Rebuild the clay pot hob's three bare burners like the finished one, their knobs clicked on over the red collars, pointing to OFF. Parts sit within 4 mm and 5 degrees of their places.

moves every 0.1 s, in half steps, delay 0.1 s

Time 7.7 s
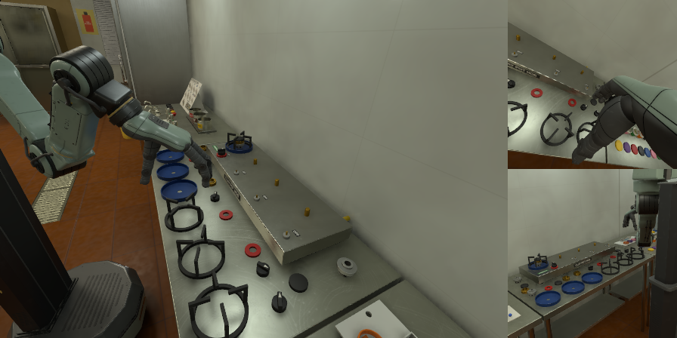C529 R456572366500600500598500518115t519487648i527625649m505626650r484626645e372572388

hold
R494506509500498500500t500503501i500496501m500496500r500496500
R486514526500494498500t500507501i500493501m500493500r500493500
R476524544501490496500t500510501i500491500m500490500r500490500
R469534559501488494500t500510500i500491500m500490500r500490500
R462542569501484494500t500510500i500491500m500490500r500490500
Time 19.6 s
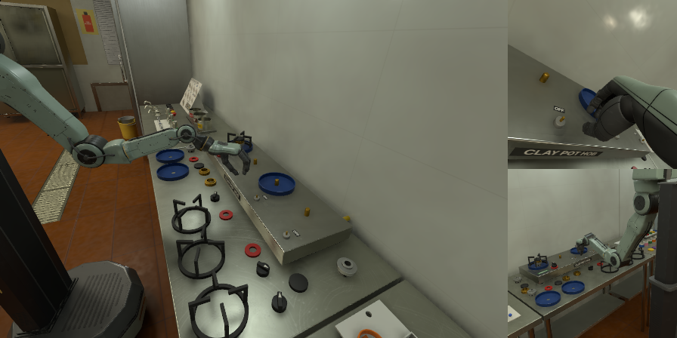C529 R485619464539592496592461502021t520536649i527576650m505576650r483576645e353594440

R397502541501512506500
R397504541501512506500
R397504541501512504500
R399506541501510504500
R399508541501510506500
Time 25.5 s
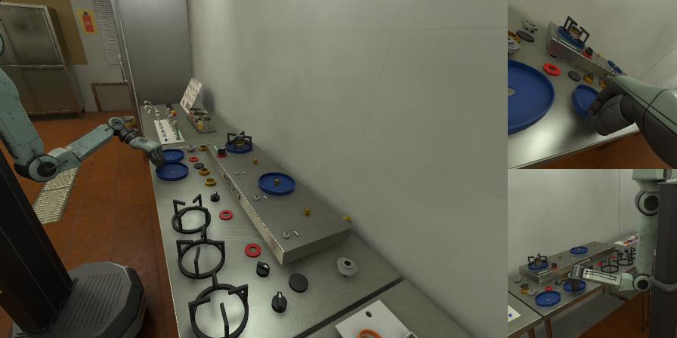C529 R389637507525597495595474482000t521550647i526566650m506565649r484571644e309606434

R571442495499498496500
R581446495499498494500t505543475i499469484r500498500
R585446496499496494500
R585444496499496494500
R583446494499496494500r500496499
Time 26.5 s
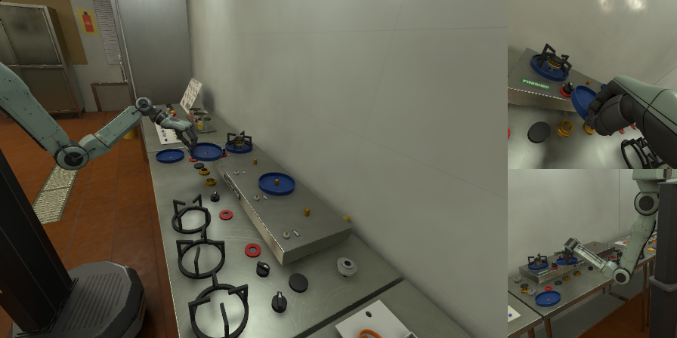C529 R434611505531595497594468491000t521550647i528566650m506565650r484571645e330601450

R598498493499490494500
R598506493501490494500
R597508495501488494500
R597506495502488492500
R599506495502488492500
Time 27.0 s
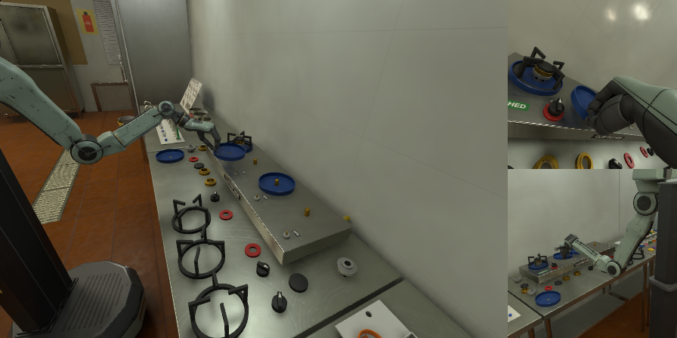C529 R462612503535594500594465501000t521550647i528566650m506565650r484571645e345595453

R597506495501488494500
R589506495501488494500
R577508496502488492500
R558514496501492494500t504542475i498469483
R537518498501494496500
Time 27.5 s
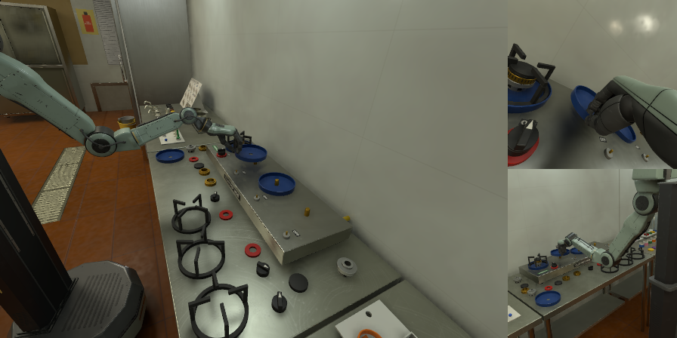C529 R486615501538592504592462511000t521550647i527566650m506565650r484570645e360587454

R520516502
R508512502
hold
hold
R498500502
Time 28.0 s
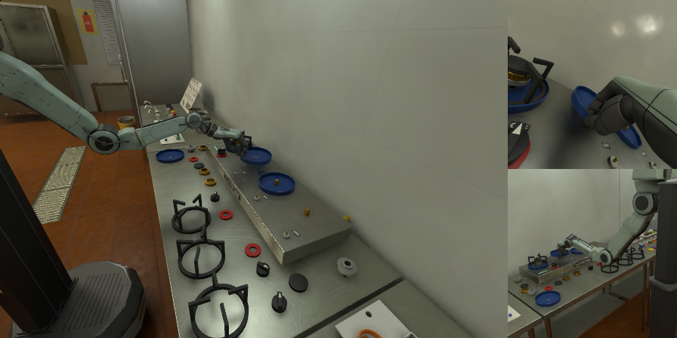C529 R488617502539592505591461512000t521550647i527566650m506565650r484570645e362586454

R498500502500500498500
hold
R500498500t504541476i499468482m500485491
hold
R498500500499500496500
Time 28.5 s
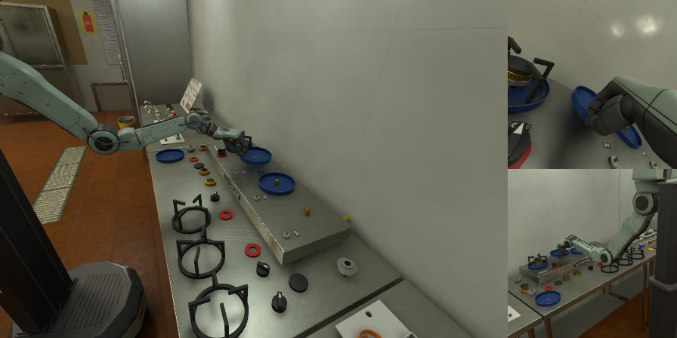C529 R488617502539592505591460512000t521550647i527566650m505565649r484570644e362586454

R498504502497500495500
R495504503495500495500
R497504503495500495500
R498510502
R498516500
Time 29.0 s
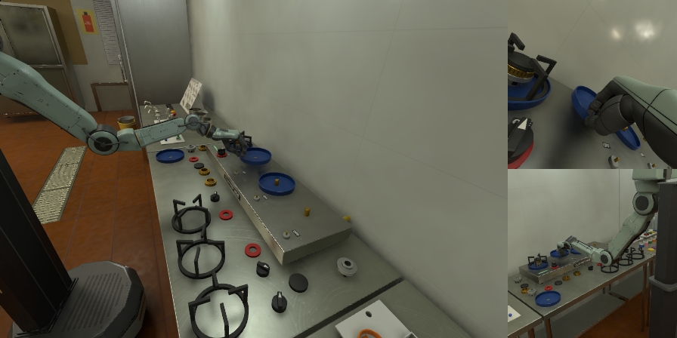C529 R488620502542591502590458513000t521550647i527566650m505565649r484570644e360587454

R498520498
R500520500
R500520500t503541476
R498516500
R498512500
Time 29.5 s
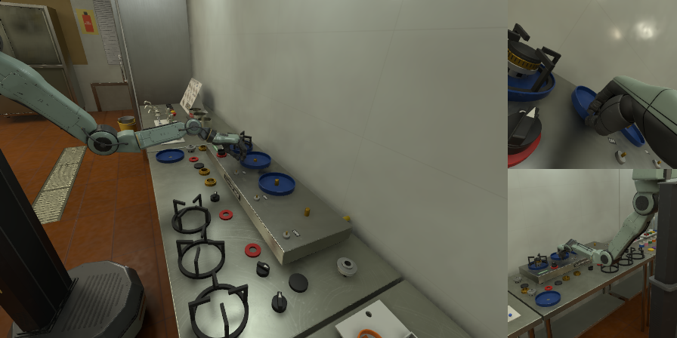C529 R488625502542591502590458513000t521550647i527566650m505565649r484570644e360587454

R500510500
R500504500
hold
hold
R500502500t501522491i500483493m501492496r500498500
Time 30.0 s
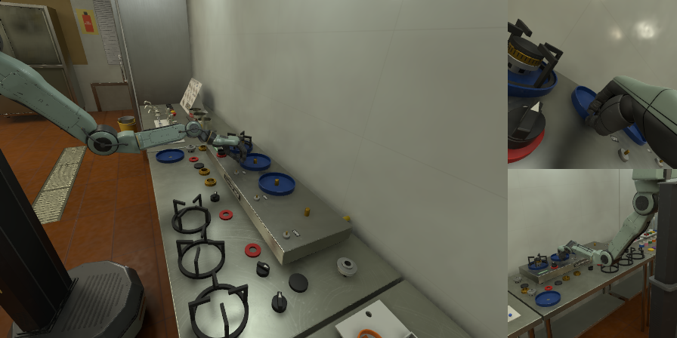C529 R488626502542591502590458513000t521550647i527566650m505565649r484570644e360587454

Rt500499500i500499500m500499500r500499500
Ri499500500m500501500r500501500
R498502500i499500500
R498502500t500500499i500500499m500501499r500502500
Ri500500499m500501499r500502500
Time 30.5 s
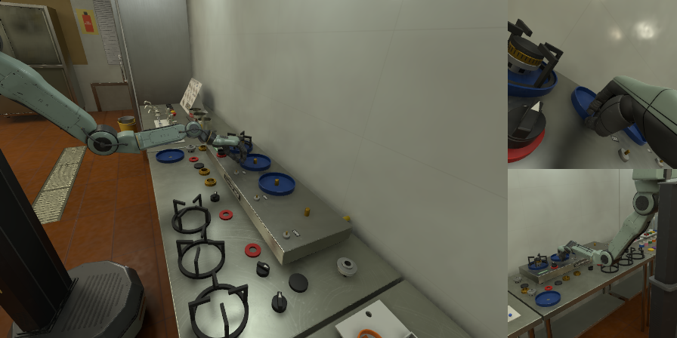C529 R488627502542591502590458513001t521548647i527569651m505567650r484571645e360587454

Rt500495500i500504499m500505499r500505500
Rt499491501i500506499m500507500r500507500
Rt499489502i500506500r500505500
Rt498489502i500502500m500502500r500501501
R496494499500498502500t498487502i500501500m500502500r500502501
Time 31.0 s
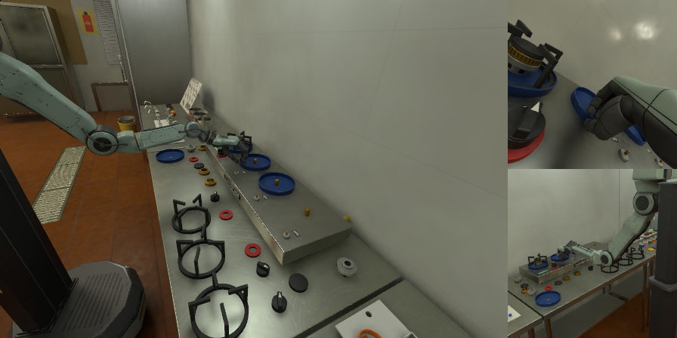C529 R488626502543590502590457513013t520542647i527575650m505574649r484578645e360587454

R492476500t498487502r500501500
R473464502500492500500t499490502r500500499
R441464507500482500500t501500500r500498500
R416474510500474502500t501505499r500498500
R403480511501470504500t501506499
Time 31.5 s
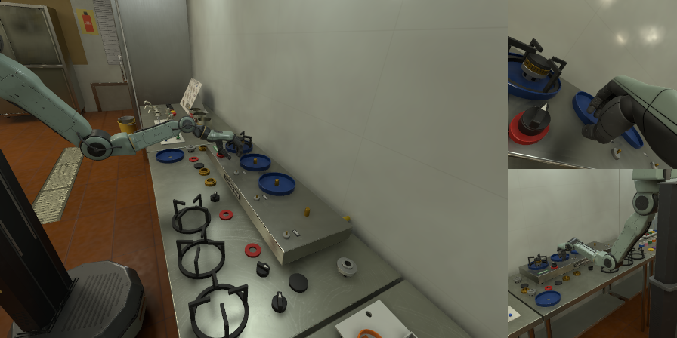C529 R476619504541591507588459524024t519532649i527575650m505576650r484578645e351593450

R397486512501468504500r500499500
R397488514500468502500t500502500
R397488514499468504500
R395486512499466504500
R395486512499466504500
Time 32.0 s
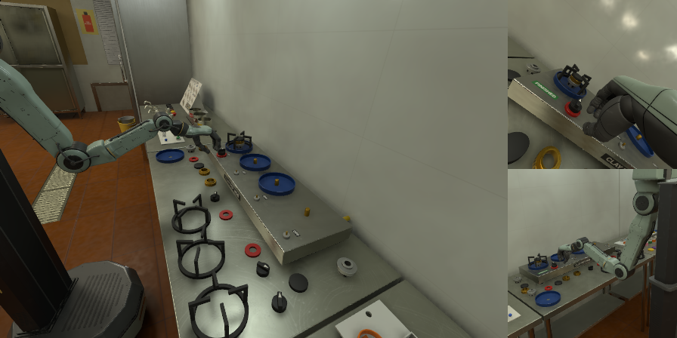C529 R447615508535592518577460550020t519536649i527575650m505576650r484577645e333602441

R397488514499468504500
R397488514499468504500
R397490514499466504500
R397490514499466504500
R397490514499466504500
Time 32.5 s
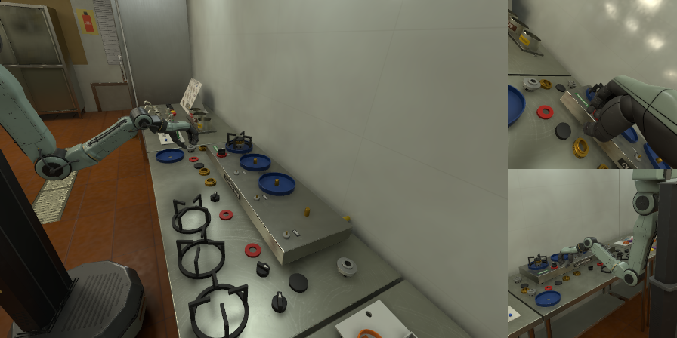C529 R418612512527593526559462571020t519536649i527575650m505576650r484577645e320605435

R397490514499466506500
R397490514499466506500
R396490516499466504500
R396492516497464503500
R397492514497464503500
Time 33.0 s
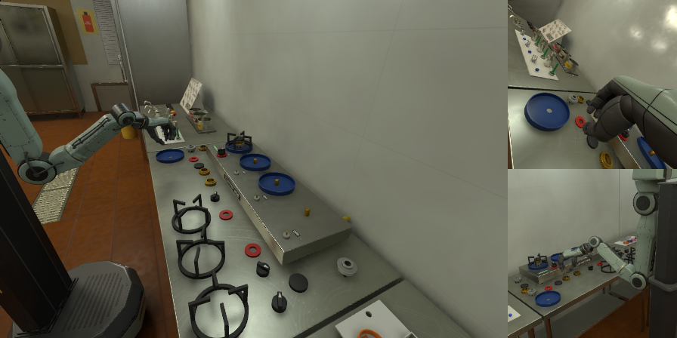C529 R389609516516594531534465587020t519536649i527575650m505576650r484577645e310607430

R397492514499464504500
R397494514497462503500
R396494516498462502500
R396496516498462502500
R398496516497462503500
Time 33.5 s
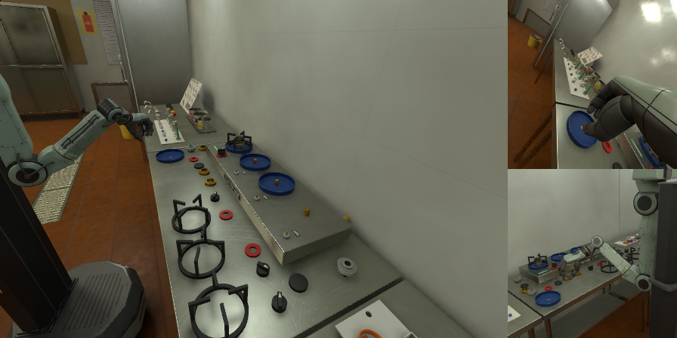C529 R356607521503595532499468595020t519536649i527575650m505576650r484577645e304607426

R398494516497462503500
R398496516497462503500
R398498516500462502500
R400498517500462502500
R398498516498462502500
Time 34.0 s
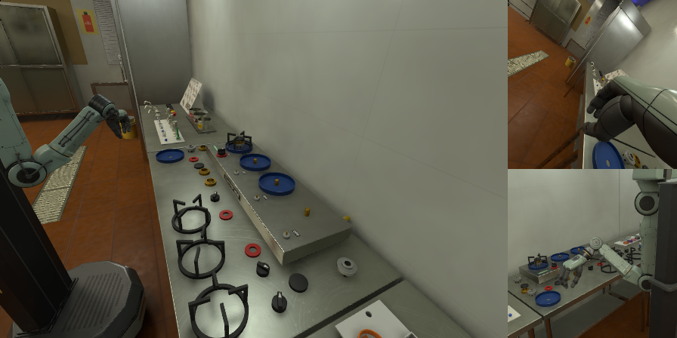C529 R331606525492595530469469590020t519536649i527575650m505576650r484577645e304607425

R398498516498464502500
R396498516497464503500
R396498518498464502500
R396498518498464502500
R394500518498464502500
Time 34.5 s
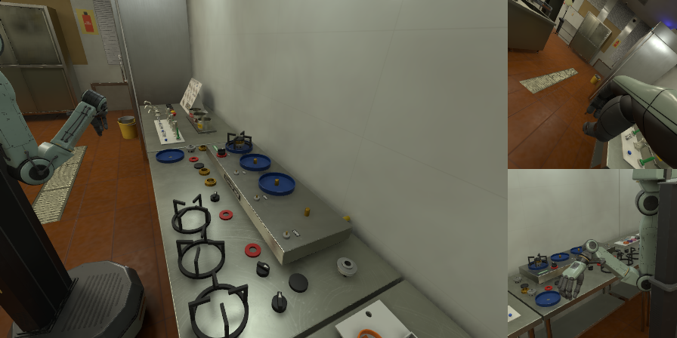C529 R302606529484596523441472576020t519536649i527575650m505576650r484577645e307607429

R394500518498468502500
R394500518498470502500
R400498517500472502500
R411500515500476502500
R428500513500482500500
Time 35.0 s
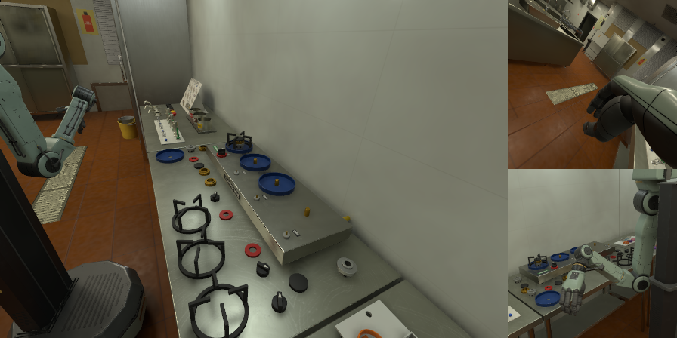C529 R272606533479597515421474556020t519536648i527575650m505576650r484577645e307606439

R447498509500488500500
R468500505500492502500
R487500503
hold
hold
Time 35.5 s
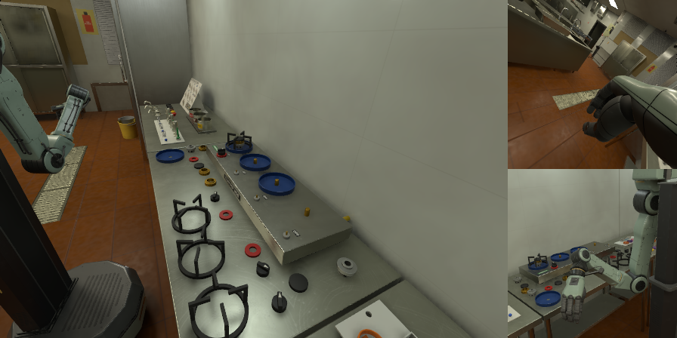C529 R266606534478597514419474552020t519536648i527575650m505576650r484577645e306605443

hold
hold
hold
R500502500
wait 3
B502500499
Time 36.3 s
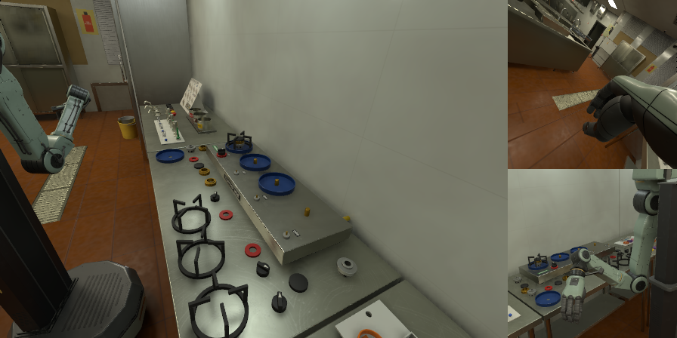C529 R266606534478597514419474552020t519536648i527575650m505576650r484577645e306605443

B508500496
B516500491
B524500486
B532499482
B540499479
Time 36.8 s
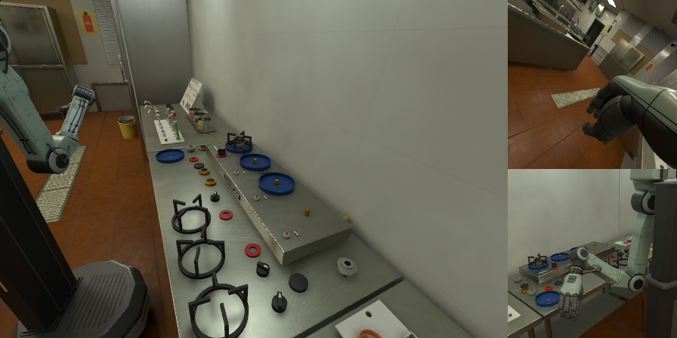C529 R277606536479597515420474554020t519536648i527575650m505576650r484577645e317605443

R504498501 B546499477
B551499474
B555499471
B558498469
R502500498 B560498467
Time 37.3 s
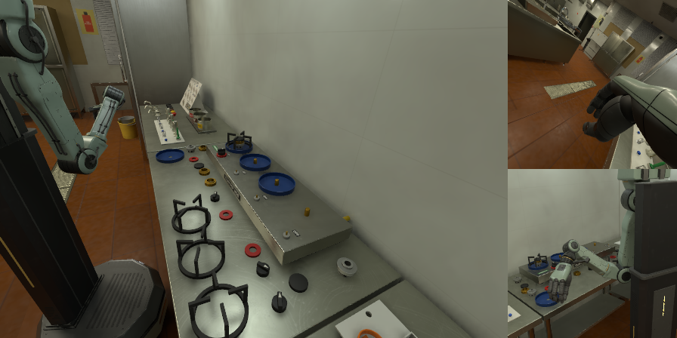C529 R316606540480597517426474562020t519536648i527575650m505576650r484577645e348605444

B561498469
B560498470
B558498469
B555498471
B552499473
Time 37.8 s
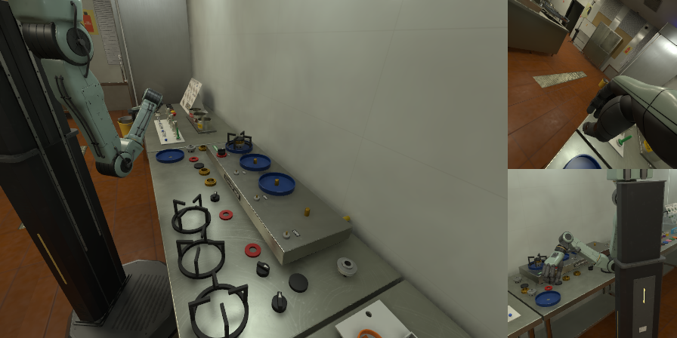C529 R364606539482597519435474571020t519536648i527575650m505576650r484577645e382605440

B547499476
B541499478
B534499482
B527499487
R494500501 B518500491
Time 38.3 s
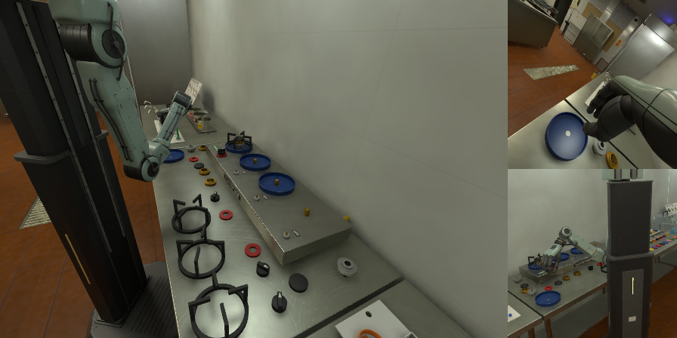C529 R397606535484596521441474576020t519536648i527575650m505576650r484577645e404605436

B510500496
hold
hold
hold
hold
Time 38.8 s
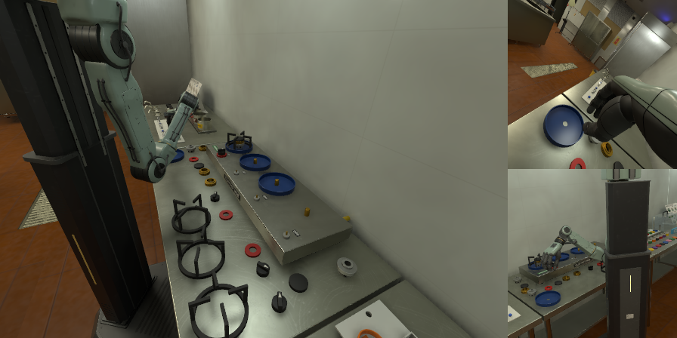C529 R401606535484597521442474577020t519536648i527575650m505576650r484577645e407605435

hold
R500518500
R498540500
R498560500
R500574500
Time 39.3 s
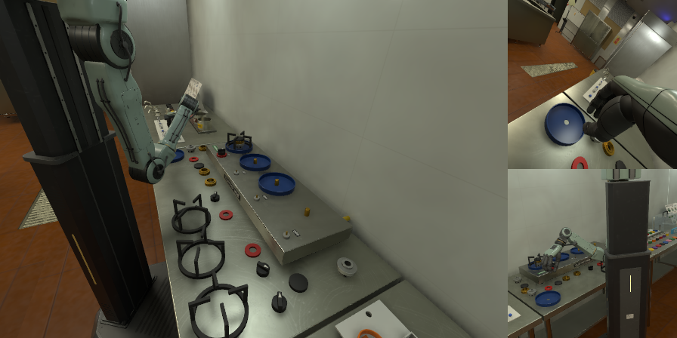C529 R401614535484597520442474577020t519536648i527575650m505576650r484577645e405606431

R500580500
R498576500
R498560500
R498544500
R500528500
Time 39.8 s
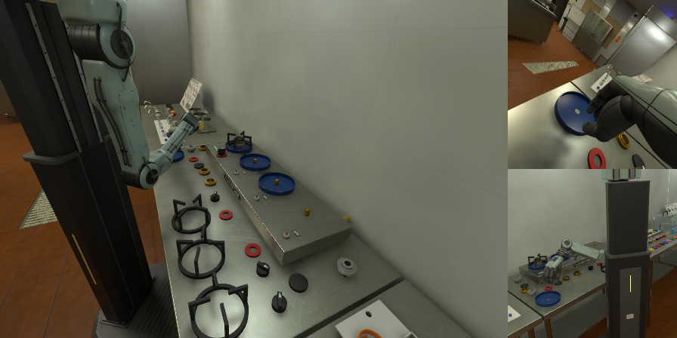C529 R400632535484597521442474577020t519536648i527575650m505576650r484577645e403607425

R500514498
R500504500
R500502500
hold
hold
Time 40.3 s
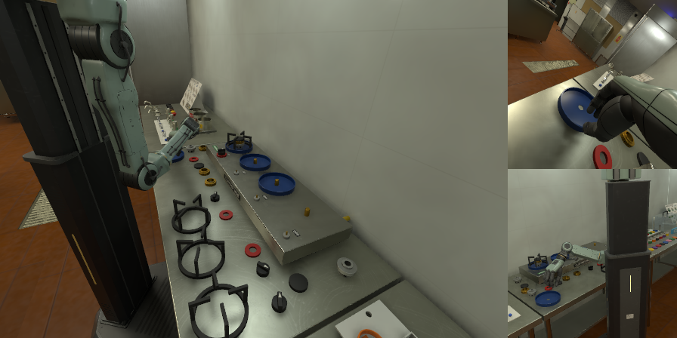C529 R400634535484597521442474577020t519536648i527575650m505576650r484577645e403607424

hold
R495508497
R491516493
R488526489
R489532491
R493532495
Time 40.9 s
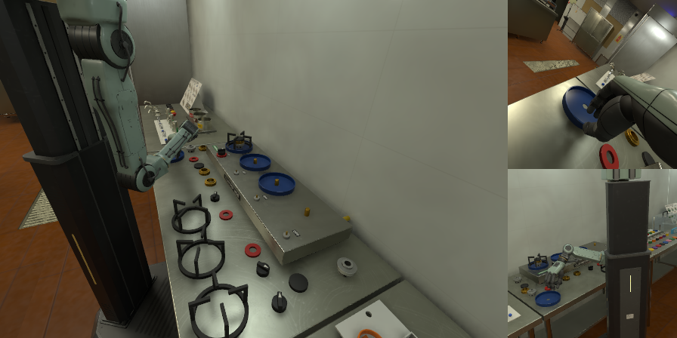C529 R398640533484597521442474577020t519536648i527575650m505576650r484577645e402607421

R498528498
R500522498
R500514500t500501500m500499500r500499500
R500510500t500504500i501496500m500496500r500495500
R500506500t500504500m500496500
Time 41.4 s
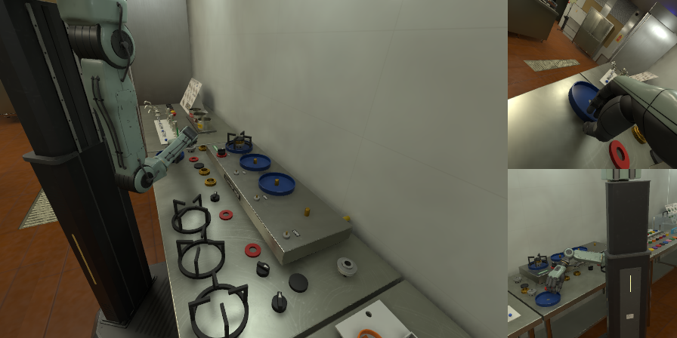C529 R398645533484597521442474577017t520538648i527575650m505574650r484575645e401607420

Rt500504500i500496500m500495500r500501500
Rt500503500i500496500m500495500r500502500
Rt500503500i500496500m500495500
Rt500503500i500496500m500495500
Ri500496500m500495500
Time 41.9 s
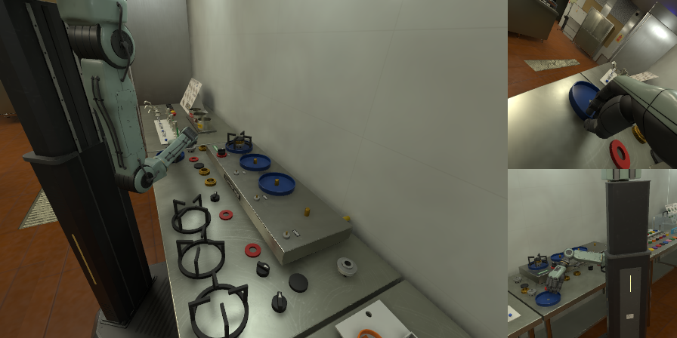C529 R398645533484597521442474577003t520544648i527567650m505566650r484576645e401607420

Rt500498500i500496500m500498500
Ri500496500m500500499
Rt501507498i500496498m501496498r500499500
Rt503527490i499487494m501491496r500496499
Rt506542478i498478488m501486493r500494498
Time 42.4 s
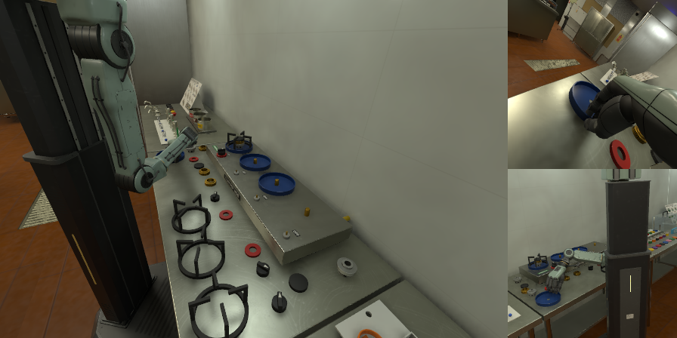C529 R398645533484597521442474577000t520546648i527564649m505565650r484574645e401607420

R500496500t507545474i498475486m501485492r501493498
R500478500i498474486
R504456499500502500500t506543475m501485492
R512432496500504500500
R525418490500508500500i499471485r500496499
